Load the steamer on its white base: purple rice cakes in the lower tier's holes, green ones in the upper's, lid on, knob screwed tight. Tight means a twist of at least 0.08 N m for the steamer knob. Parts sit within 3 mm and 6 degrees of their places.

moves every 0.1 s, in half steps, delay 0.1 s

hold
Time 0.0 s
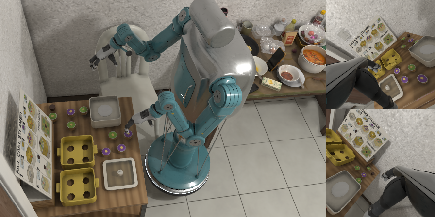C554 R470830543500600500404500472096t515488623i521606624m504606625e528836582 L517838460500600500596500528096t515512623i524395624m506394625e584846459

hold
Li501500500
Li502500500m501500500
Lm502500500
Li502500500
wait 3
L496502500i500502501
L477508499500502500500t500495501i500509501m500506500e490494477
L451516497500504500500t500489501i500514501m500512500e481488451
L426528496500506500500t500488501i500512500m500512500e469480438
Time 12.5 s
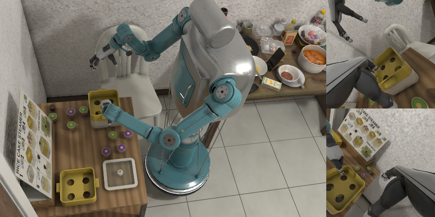C554 R470830543500600500404500472096t515488623i521606624m504606625e528836582 L476865492489599504538508408065t515507624i515397624m506456574e552822438

L507508410491470507500t500491499i500512500
L505522409489470506500t500499500i500502500
L505540414489472506500t500492500i500509500m500500499
L506556422489472506500t500497500i500504500m500501500
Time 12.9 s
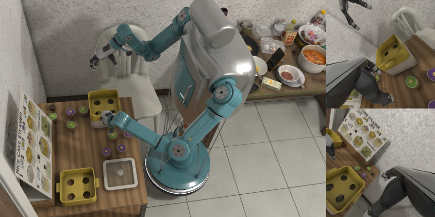C554 R470830543500600500404500472096t515488623i521606624m504606625e528836582 L477867471483598492560504420046t515494624i515410625m506456574e564824425

L505570439487470505500
L502576458487470505500t500495500i500505500
L501568477488472504500t500501500i500501500
L501552492488474504500m500499500
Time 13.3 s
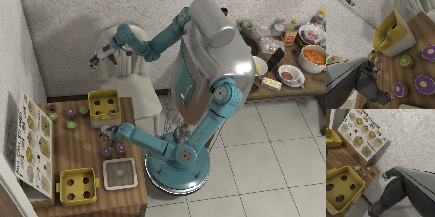C554 R470830543500600500404500472096t515488623i521606624m504606625e528836582 L478880460482597482574501432039t515490624i515416625m506457574e570828425

L500530500492482503500i500498500
L500516500
L498506499498498499500
L500502500
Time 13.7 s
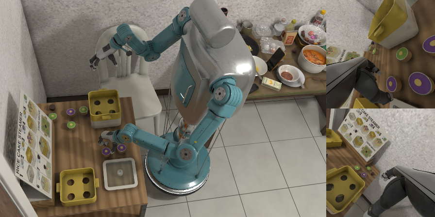C554 R470830543500600500404500472096t515488623i521606624m504606625e528836582 L478887458484595474582499443040t515491624i515416626m506456574e571832430

hold
hold
hold
L500522500t500495500i500505500
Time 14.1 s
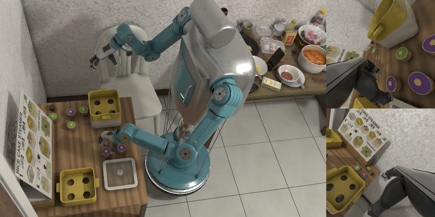C554 R470830543500600500404500472096t515488623i521606624m504606625e528836582 L478887458484595474582498443040t515491624i515416626m506456574e571832430

L500544500
L502546501t500495500
L499534502t500496500i500505500
L500522500t500497500i500505500
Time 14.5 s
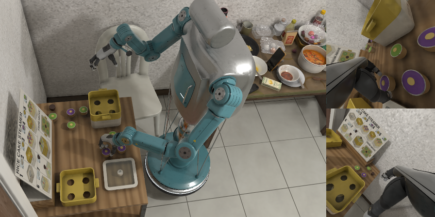C554 R470830543500600500404500472096t515488623i521606624m504606625e528836582 L478896458484595474582498443033t515486624i515421626m506456574e571834433

L500512500t500497500i500505500
Lt500496500i500505500
Lt500496500i500505500
Lt500496500i500506500
Lt500499500i500501500
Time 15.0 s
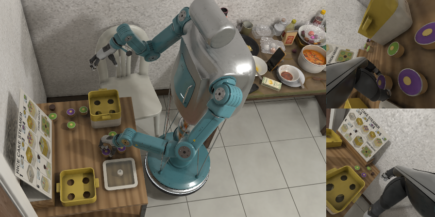C554 R470830543500600500404500472096t515488623i521606624m504606625e528836582 L478897458484595474582498443025t515482624i515428626m506456574e571834434

Lt500495499i500505499m500500499
Lt501490499i501509498m500500497
Lt501488498i501512497
Lm500500497
Lt500487498i501513498m500500497
Lm500500497
L500494500m500500497
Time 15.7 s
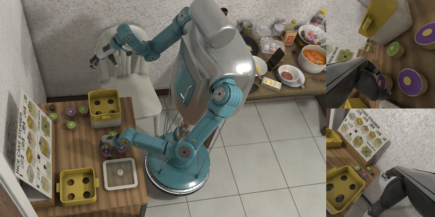C554 R470830543500600500404500472096t515488623i521606624m504606625e528836582 L478897458484595474582498443023t515481624i515429625m506456570e571834434

L499472502499498502500t501487498i502513497m500500497
L498444506
L496418516500498500500m500500497
L491402527501496498500
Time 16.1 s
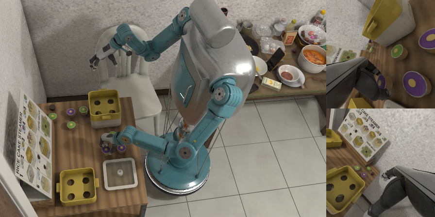C554 R470830543500600500404500472096t515488623i521606624m504606625e528836582 L478891459484595473583498444023t515481624i515429626m506456567e571833432

L486402544i501512497m500500497
L481410562500498500500
L477424577500496500500
L474436589
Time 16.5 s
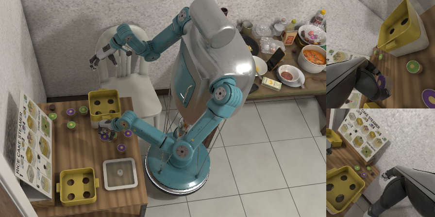C554 R470830543500600500404500472096t515488623i521606624m504606625e528836582 L475871467484595473584498445023t515481625i515429625m506456563e566831433

L473452599500498500500
L470468605500498500500
L470484606500498500500
L471498603500498500500e455472572
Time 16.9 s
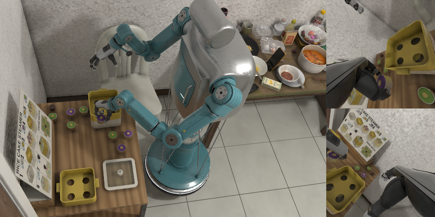C554 R470830543500600500404500472096t515488623i521606624m504606625e528836582 L469860491486595473585498447023t515481625i515429625m506456563e552827452

L477508582499496502500e463468549
L484516556e474474532
L492514531e485484515
L497506514e490490503
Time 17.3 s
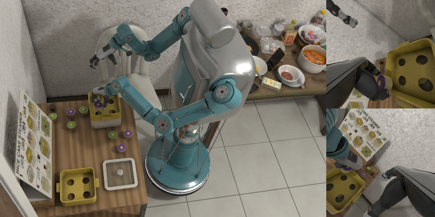C554 R470830543500600500404500472096t515488623i521606624m504606625e528836582 L464862507486595472586498449023t515481625i515429625m506456563e545821460

Le497494497
hold
hold
L500502500
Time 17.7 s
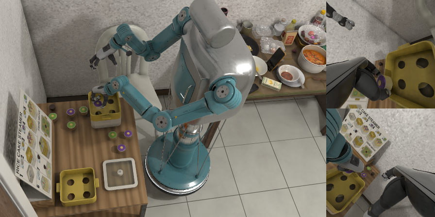C554 R470830543500600500404500472096t515488623i521606624m504606625e528836582 L464862507485595472586498449023t515481625i515429625m506456563e545820460

hold
hold
hold
L502524501e496496494
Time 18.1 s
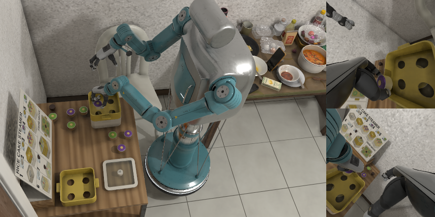C554 R470830543500600500404500472096t515488623i521606624m504606625e528836582 L464863507485595472586498449023t515481625i515429625m506456563e545820460

L502548501e493492491
L499562497e491492494
L500560500e494492500
L500546500e495494502
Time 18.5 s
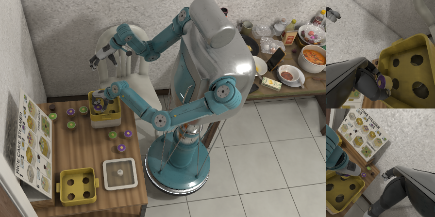C554 R470830543500600500404500472096t515488623i521606624m504606625e528836582 L464873507486595472586498449023t515481625i515429625m506456563e544819459

L502530501e497496503
L500520500e497496503
L500514500e497496503
Le497498501
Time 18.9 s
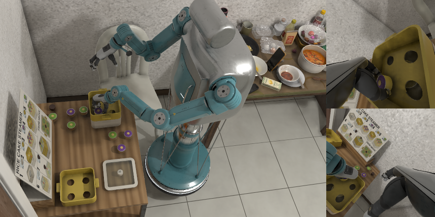C554 R470830543500600500404500472096t515488623i521606624m504606625e528836582 L464880508485595472586498449023t515481625i515429625m506456563e543818460

L500502500
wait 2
L500502500500498500500t501494499i501506499
Lt500499500i500500501e494494500
L500500500t500501500i500499500
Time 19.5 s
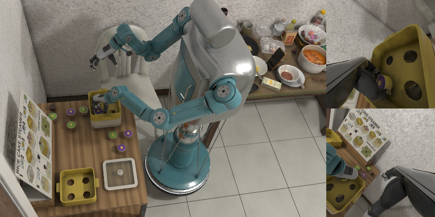C554 R470830543500600500404500472096t515488623i521606624m504606625e528836582 L464880508486595472586498449024t515481624i515429625m506456563e543817460

Lt500502500i500499500e493490495
Lt500502500i500498499
L500494500t500503500i500498500e491486494
L501476503t500507500i500491500m500501504e486476488
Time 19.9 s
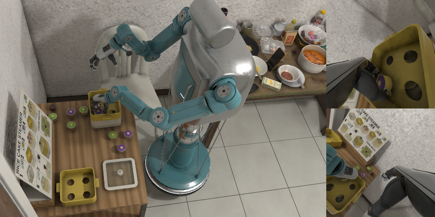C554 R470830543500600500404500472096t515488623i521606624m504606625e528836582 L464880508486595472586498450027t514483625i515427626m506456563e542816459

L501454503503502499500t501508500i500489500m500500506
L514436497509502493500t501506500m500500506
L533428483515502489500m500500506
L550434467520502489500m500500505
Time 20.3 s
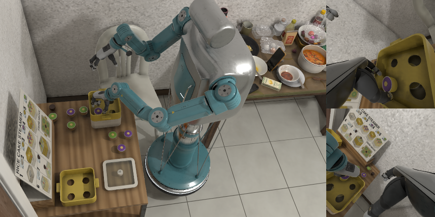C554 R470830543500600500404500472096t515488623i521606624m504606625e528836582 L466869508488596477586498449040t515491625i515416625m506456569e540810449

L565450453521502487500m500500504
L575470444521502485500
L578490441521504485500
L577514443521504485500m500500501
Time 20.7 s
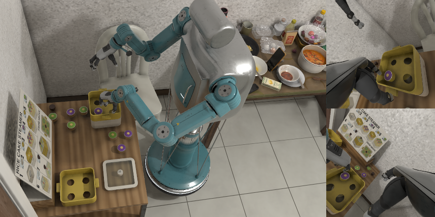C554 R470830543500600500404500472096t515488623i521606624m504606625e528836582 L478860500495599490585499447041t515492625i515415625m506457574e546810434

L574534446521502485500
L568554454521502485500
L557568465521502485500
L547580476519502484500
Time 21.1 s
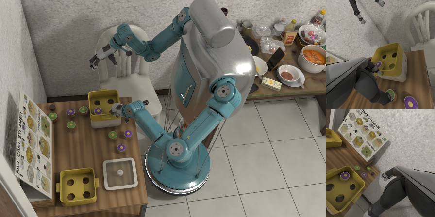C554 R470830543500600500404500472096t515488623i521606624m504606625e528836582 L496868488506600507583499445041t515492625i515415625m506457574e563815417

L535584482519504484500
L524572488519504486500
L516554493515502489500
L507532499511500494500
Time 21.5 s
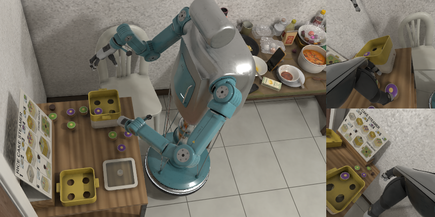C554 R470830543500600500404500472096t515488623i521606624m504606625e528836582 L503883485516597520582498443041t515492625i515415625m506457574e568819416

L503516499
hold
hold
hold
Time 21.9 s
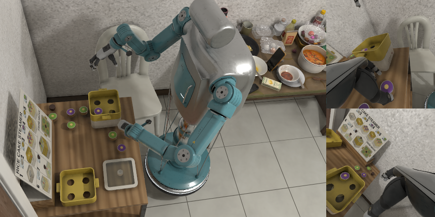C554 R470830543500600500404500472096t515488623i521606624m504606625e528836582 L504887485519595524582499443041t515492625i515415625m506457574e569820417

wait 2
L500522500t500496500i500505500
L502544501
L502546501t500496500i500505500
L500534500500500500500t500496500i500505500
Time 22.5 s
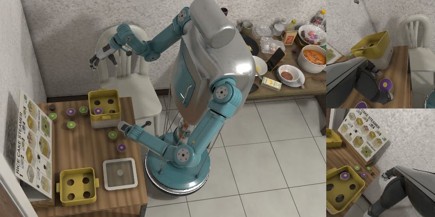C554 R470830543500600500404500472096t515488623i521606624m504606625e528836582 L505893485519595524582498443036t515489625i515419625m506457574e569823420

L500522500i500505500
L499512502t500497500i500505500
Lt500496500i500505500
Lt500496500i500505500
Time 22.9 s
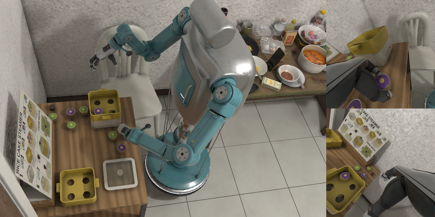C554 R470830543500600500404500472096t515488623i521606624m504606625e528836582 L504897485519595524582498443030t515486625i515424625m506457574e569824421

Lt500496500i500505500
Lt500495500i500505500
Lt500497499i500503499
Lt500493499i501507499m500500498
Lt501489498i502512497m500500497
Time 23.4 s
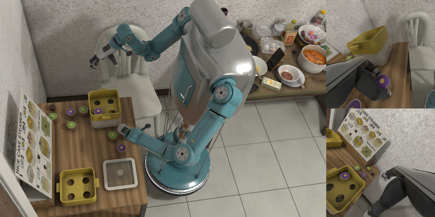C554 R470830543500600500404500472096t515488623i521606624m504606625e528836582 L504897486519595524582498443025t515482625i515428626m506457574e569824421

Lt501488498m500500497
Lt501487498i501512497m500500497
Lm500500497
L500496500m500500497
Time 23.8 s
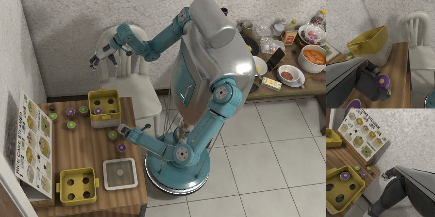C554 R470830543500600500404500472096t515488623i521606624m504606625e528836582 L504897485519595524582498443024t515482624i515429625m506456570e569824421

L500474500m500500497
L497448501
L495422507500502500500m500500497
L492406514e484464476
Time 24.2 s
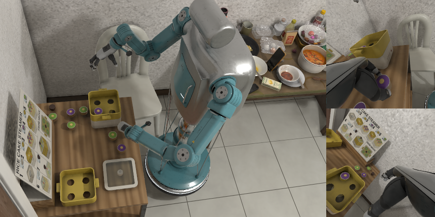C554 R470830543500600500404500472096t515488623i521606624m504606625e528836582 L504890486519595524582498443024t515482624i515429625m506456567e569822419

L486400524m500500497e474462485
L481404531501502498500
L473412545
L466424557m500499498
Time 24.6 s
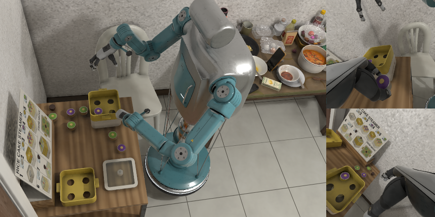C554 R470830543500600500404500472096t515488623i521606624m504606625e528836582 L501869491519595524581498442024t515482624i515430625m506456564e564815416

L458438571
L450454579500502500500
L446474584
L446492586
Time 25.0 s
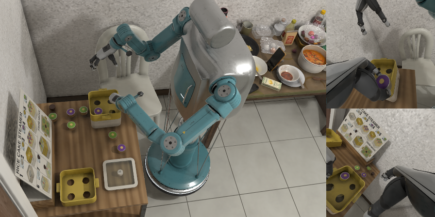C554 R470830543500600500404500472096t515488623i521606624m504606625e528836582 L491857507520595524581498441024t515482624i515430625m506455562e552812426

L448508585
L452520580
L462526562
L474528541499502502500
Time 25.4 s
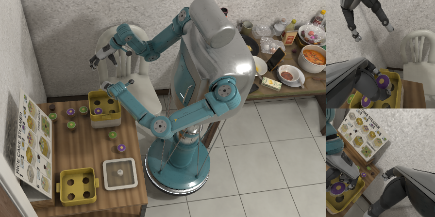C554 R470830543500600500404500472096t515488623i521606624m504606625e528836582 L480859524521595524580498441024t515482624i515430625m506455562e542811445

L485520520
L494510509
L498504504
hold
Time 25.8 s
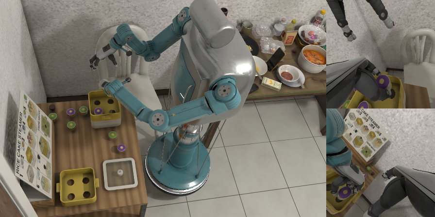C554 R470830543500600500404500472096t515488623i521606624m504606625e528836582 L478862528520595523580498440024t515482624i515430625m506455562e540811453

hold
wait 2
L498524499e502504505
L498550499e504510512
L500562500e504510517
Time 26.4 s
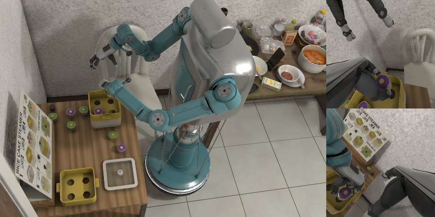C554 R470830543500600500404500472096t515488623i521606624m504606625e528836582 L477866528520595523580498440024t515482624i515430625m506455562e540812455

L500560500e500504515
L500546500e498500514
L499532497e500502511
L500520500e501502509
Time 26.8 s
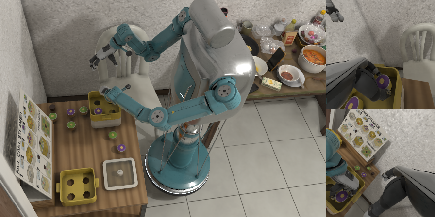C554 R470830543500600500404500472096t515488623i521606624m504606625e528836582 L477877528520595523580498440024t515482624i515430625m506455562e540813457

L500514500
hold
L500502500
hold
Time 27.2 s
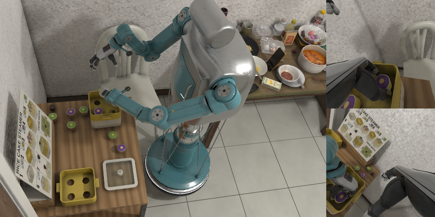C554 R470830543500600500404500472096t515488623i521606624m504606625e528836582 L477880528520595524580498440024t515482624i515430625m506455562e540813459

hold
R494516493e503500514 L500500500500498500500t501493499i501506499
R490530487e504502523 Lt500501500i500501500
R489538485e508504516 Li500499500
R491534485 Lt500502500i500498500
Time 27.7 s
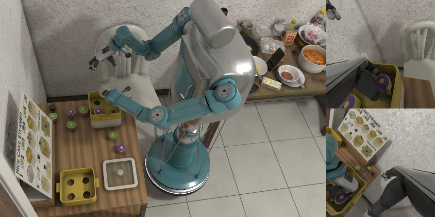C554 R469834541500600500404500472096t515488623i521606624m504606625e528837585 L477880529520595524580498441026t515483624i515429625m506455562e540813459

R493520491 L500498500500502500500t500502500i500498500
L500494500t500503500i500497500
R500502500 L501472498493500506500t500508500i500491500m500501504
L502446490487500512500i500489500m500501506
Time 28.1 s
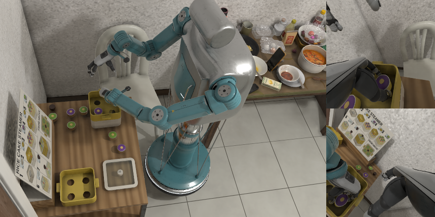C554 R467838539500600500404500472096t515488623i521606624m504606625e530837585 L477879528520595523580498440030t515486624i515426625m506455562e540812457

L503424471484500513500t500505500
L502418447484500513500m500500506
L503428424484500513500m500500506
L505446414484500513500m500500505
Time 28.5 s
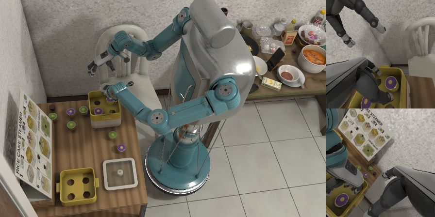C554 R468838539500600500404500472096t515488623i521606624m504606625e530837585 L477863520509599511580499440040t515492624i515416625m506457570e538803442

L505466420484500513500
L504484437485502511500t500499500
L502494464m500500501e506484474
L501498487497500501500
